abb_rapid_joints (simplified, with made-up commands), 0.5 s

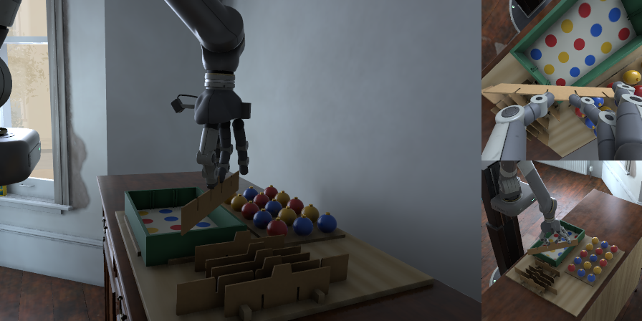R joints 29 19 11 115 -17 53 -79, 511 -145 1121, 1 3 -100, 66 75 3, 25, tips 0 -26 176, 30 100 175, 0 23 178, -30 97 176. Torso joints 904. Base. Camera 261 -821 1277, 40 90 -17, 91 -40 5
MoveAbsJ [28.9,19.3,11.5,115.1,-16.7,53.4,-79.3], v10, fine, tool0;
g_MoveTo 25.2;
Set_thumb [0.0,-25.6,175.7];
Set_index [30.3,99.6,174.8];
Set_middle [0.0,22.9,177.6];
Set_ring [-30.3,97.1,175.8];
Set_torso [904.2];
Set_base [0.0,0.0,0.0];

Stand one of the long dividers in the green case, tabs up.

MoveAbsJ [28.5,17.2,17.0,118.7,-17.0,52.3,-92.9], v150, fine, tool0;
g_MoveTo 10.3;
Set_thumb [0.0,-16.9,172.9];
Set_index [30.3,99.5,174.9];
Set_middle [0.0,9.7,173.3];
Set_ring [-30.3,96.7,176.0];
Set_base [0.2,0.0,0.0];
